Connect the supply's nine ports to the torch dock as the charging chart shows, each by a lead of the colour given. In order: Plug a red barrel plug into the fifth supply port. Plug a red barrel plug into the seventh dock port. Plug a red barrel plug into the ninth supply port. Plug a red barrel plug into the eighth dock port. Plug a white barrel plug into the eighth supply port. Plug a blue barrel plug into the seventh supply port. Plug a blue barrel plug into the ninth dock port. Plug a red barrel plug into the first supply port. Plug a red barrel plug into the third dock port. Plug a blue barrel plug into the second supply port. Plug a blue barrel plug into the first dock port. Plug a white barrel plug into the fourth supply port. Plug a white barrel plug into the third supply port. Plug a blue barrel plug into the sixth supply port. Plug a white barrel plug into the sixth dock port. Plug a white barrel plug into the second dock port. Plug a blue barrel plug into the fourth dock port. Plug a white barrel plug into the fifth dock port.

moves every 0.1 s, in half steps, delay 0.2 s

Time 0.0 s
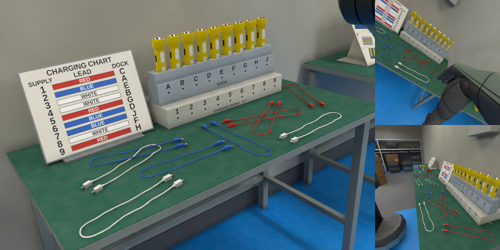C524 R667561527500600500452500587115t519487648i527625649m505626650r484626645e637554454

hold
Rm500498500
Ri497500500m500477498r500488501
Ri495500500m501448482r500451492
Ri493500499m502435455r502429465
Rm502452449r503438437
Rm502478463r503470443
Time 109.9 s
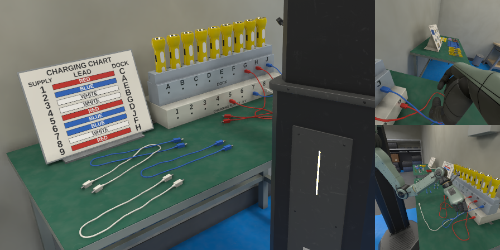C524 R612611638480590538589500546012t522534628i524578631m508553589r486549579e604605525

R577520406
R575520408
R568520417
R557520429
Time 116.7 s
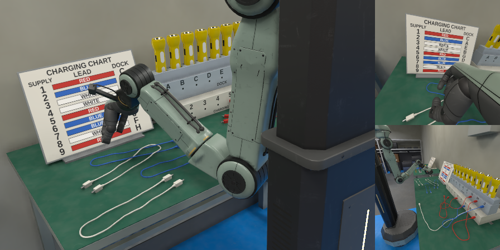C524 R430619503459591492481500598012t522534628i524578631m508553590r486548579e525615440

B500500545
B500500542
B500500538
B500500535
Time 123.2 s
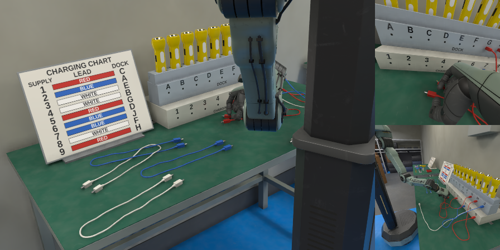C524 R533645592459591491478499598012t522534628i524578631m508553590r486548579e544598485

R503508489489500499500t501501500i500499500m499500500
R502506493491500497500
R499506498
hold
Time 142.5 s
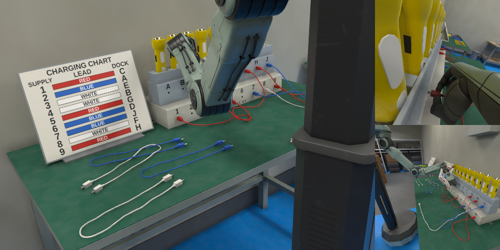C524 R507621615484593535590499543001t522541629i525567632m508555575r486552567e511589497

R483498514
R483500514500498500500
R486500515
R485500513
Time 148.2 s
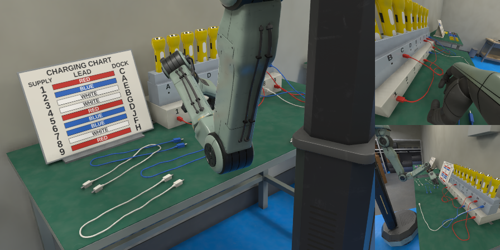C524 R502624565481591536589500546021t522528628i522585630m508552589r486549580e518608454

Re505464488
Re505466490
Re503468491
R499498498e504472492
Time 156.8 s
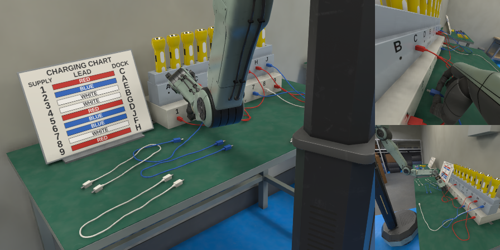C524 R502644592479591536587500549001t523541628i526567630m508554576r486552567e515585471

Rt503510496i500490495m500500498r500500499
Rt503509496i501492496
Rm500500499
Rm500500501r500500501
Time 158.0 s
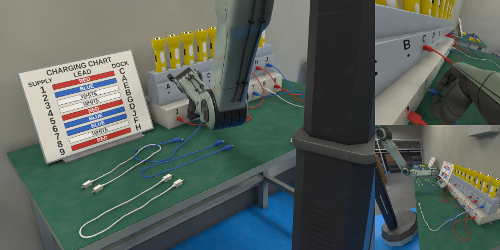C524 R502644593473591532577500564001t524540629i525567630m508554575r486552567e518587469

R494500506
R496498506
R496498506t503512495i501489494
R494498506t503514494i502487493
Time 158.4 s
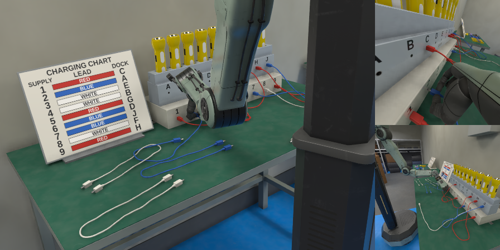C524 R501644594473591531576500565001t524541628i526568630m508554575r486552567e518586471

Rt503516492i502486491
Rt503518491i502484490
R493498504502498499500t504519489i500481487
Rt505519490
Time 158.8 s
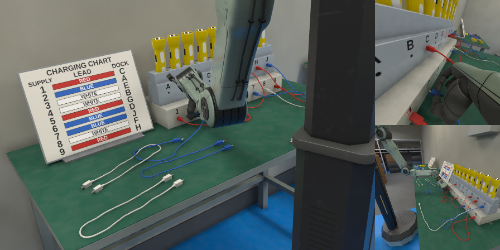C524 R501644594473591531576500565000t523542628i529567630m508554575r486552567e518586471

R497500503500500500500i503481488
Ri504482488
hold
hold
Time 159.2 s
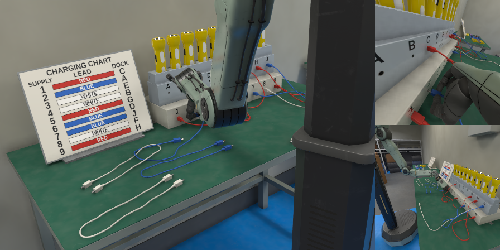C524 R500644594473591531575500566001t522541628i525567630m508554575r486552567e518586471

hold
hold
hold
R503498497
R510498491
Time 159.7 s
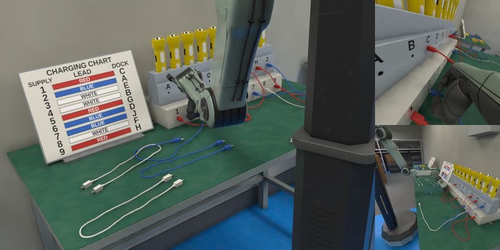C524 R500644594473591531575500566001t522541628i525567630m508554575r486552567e518586471

R508500491t504519490i503484490
R503500495t503514493i502488493m500500499r500500499
Rt503510495i502491495
Rt502509496i501492496
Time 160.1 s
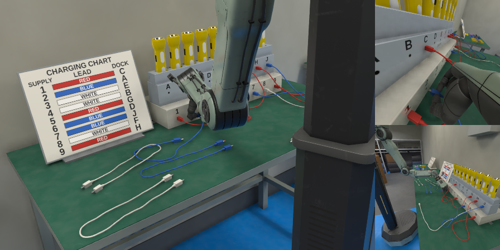C524 R501644593473591532575500566001t524541629i525567630m508554575r486552567e518587469

hold
Rm500500501r500500501
hold
hold
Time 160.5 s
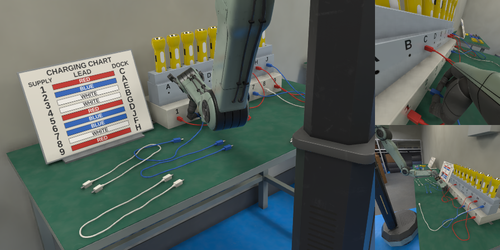C524 R501644593473591531576500566001t525541629i525567630m508554574r486552566e518587469

R501502502
R501504504
R499502504
R499500504
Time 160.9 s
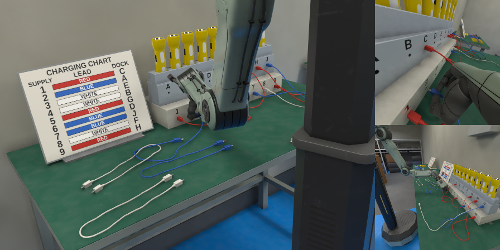C524 R502644593473591531575500566001t525541629i525567630m508554575r486552567e518587469

R497500505
R496500506
R496500506
R496500506
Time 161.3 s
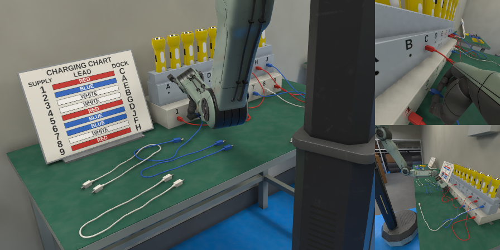C524 R501644594473591531576500566001t525541629i525567630m508554575r486552567e518586470

hold
R497498503t502511495i502490495
Rt502513494i502488494
Rt502515492i503487492
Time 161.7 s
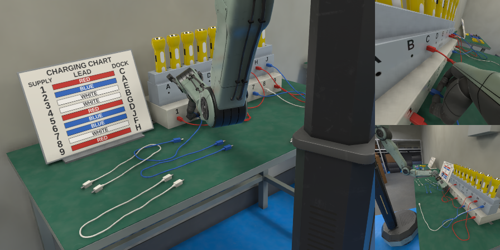C524 R501644595473591531576500566001t524541629i525567630m508554575r486552567e518586471

R499500503t502517491i503485491
R495500504500504500500t503519490i503482489
R483498506496520499500i499480486
R480496509494530496500t504519490i502480487
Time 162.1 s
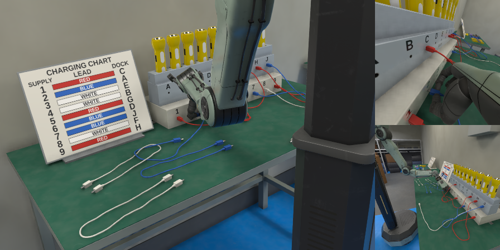C524 R501644595473591532576500565000t524542628i528568631m508554575r486552567e518586471

R483496512497522497500i504481488
R486496515
R489496518
R489496518
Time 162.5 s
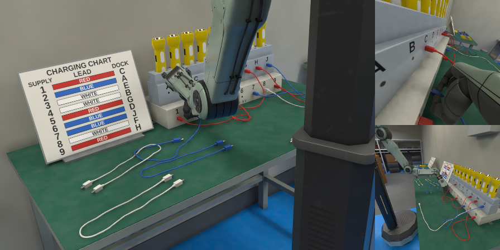C524 R499644596480592533586500552001t522542628i524568631m508554575r486552567e513583476

R490498514
R490496514
R488496514
R490498514
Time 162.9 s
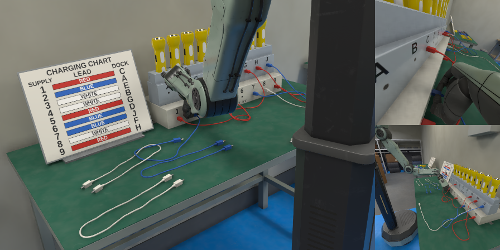C524 R499644597480592533586501552001t522542628i524568631m508554575r486552567e513582478

R494498506t503519489
R498498501
R498498501
hold
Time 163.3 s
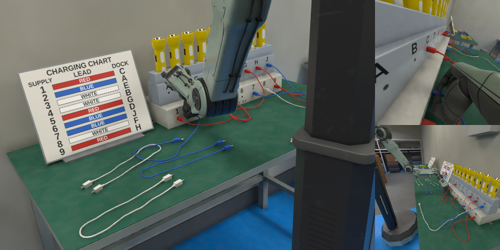C524 R499644597479592533585501552001t521542628i524568631m508554575r486552567e513582478

R498498501
hold
Rt502514493i503486492
R498500501t501504498i501496498
Rt500499500i500501500
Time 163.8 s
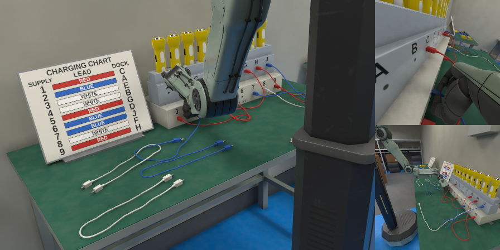C524 R499644597479592533585501552001t521542628i524568631m508554575r486552567e513582478

hold
Rt500499500
Rt500499500i500501500
Rt500496500i499503500
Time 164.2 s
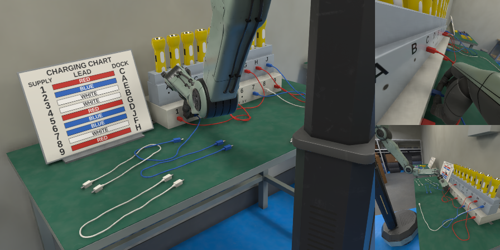C524 R499644597479592533585501552002t521541628i524570631m508554575r486552567e513582478

Rt501492500i499509499m500499505r500498504
Ri499509499m500499507r500499506
Rt501497500i500505499m500500507r500499506
Rt500501500i500501500m500500507r500499507
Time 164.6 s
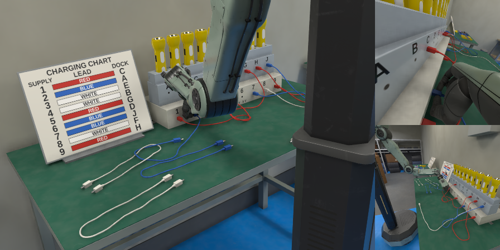C524 R498644597479592533585501552006t521538628i524572631m508554575r486552567e513582478

Rm500500506
Rm500499506r500498505
hold
R501494497t500497500i499502500r500499502
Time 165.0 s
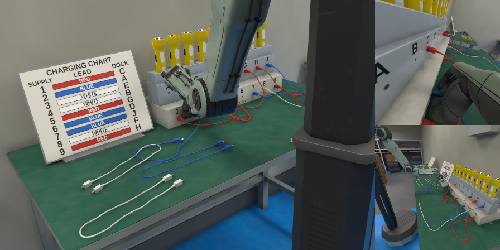C524 R498644597479592533585501552012t522534628i523579630m508553586r486550577e513582478

R507474489t500495500i499505500
R511450475500504500500
R509428455500514500500
R498414435500526500500
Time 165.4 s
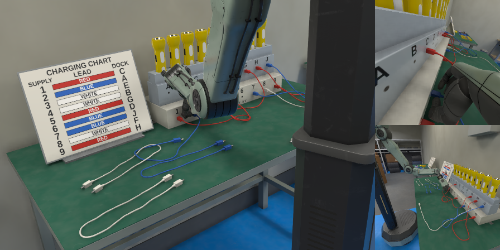C524 R499641596479592533585500552015t522532628i523580630m508553589r486548579e513583476

R475428416500544500500
R453454406500558500500
R436486407502562499500
R428512414499564498500
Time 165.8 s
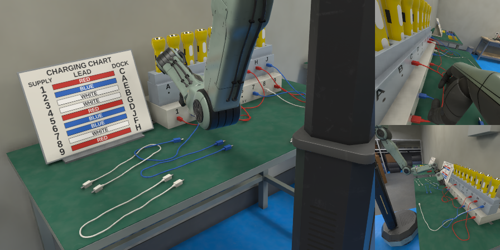C524 R500626585484592537592500539019t522530628i523584630m508553589r486548580e512586469

R429536424499562498500
R432550434500558500500
R445558447498548501500
R458560461498538501500
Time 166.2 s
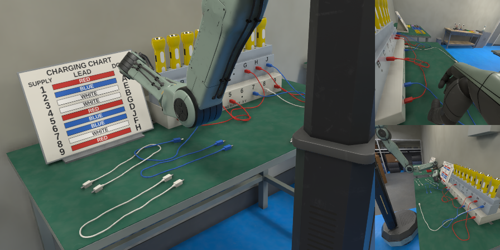C524 R485626564505591542599500487019t522530628i523584630m508553589r486548580e500583470

R470558472498528501500
R484550484498514501500
R496534493498504501500
R499514496
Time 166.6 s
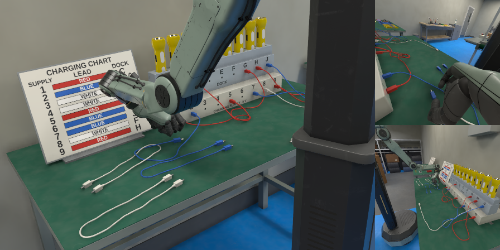C524 R476639554518590539591500458019t522530628i523584630m508553589r486548580e490575476

R499502498
hold
hold
R511502507
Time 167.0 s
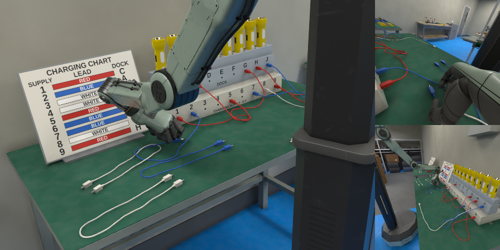C524 R475644553519590539590500456019t522530628i523584630m508553589r486548580e488574477

R521506512
R526514515498502501500
R526522515497502499500
R518526511499500496500
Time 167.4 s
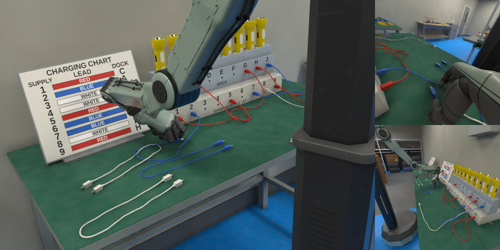C524 R477644555519590538590500456019t522530628i523584630m508553589r486548580e489574478

R508526506t500501500i500498500
R499514504501500502500t500504500i500495500
R496504506501500504500
R496502506t500504500i500496500
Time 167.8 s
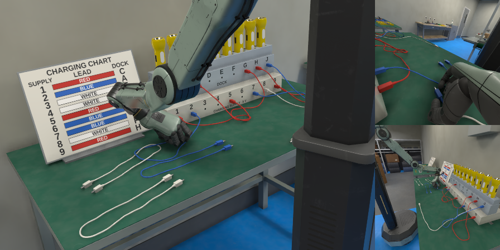C524 R481650557520591537589498455019t522530628i523583630m508553589r486548580e489572482

R499506503i500501500
Ri500501500
Rt500499500i500497499
Rt501504498i502491497m500500497r500500497
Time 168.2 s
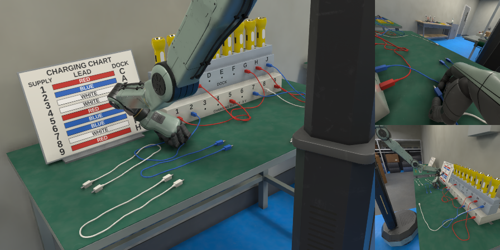C524 R480651558519591538589500455012t522534628i523579630m508553589r486548580e488571483

Rt501512495i503484493m500500496r500500496
Rt502519492i504481491
Rt501513496i502488496m500500496r500500497
Rt501507498i501494499m500500496r500500497
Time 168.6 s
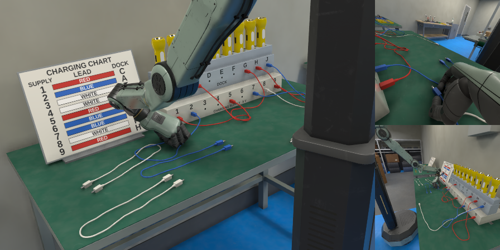C524 R480651558519591538589500455008t523536627i524574629m508553588r486548578e488571483

Rt500505499i499495500r500500497
Rt501506498i500493498m500500496r500501497
Rt501507498m500500496r500501497
Rt501508497i501492497r500501497
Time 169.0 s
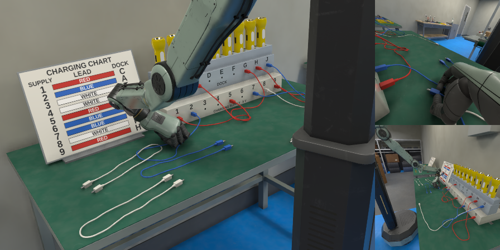C524 R480651558519591538589500455000t523541627i526569629m508553582r487549573e488571483

Rm500500497r500501497
hold
Rt501511495i502490495m500501498r500501498
Rt501513494i502488494r500502498
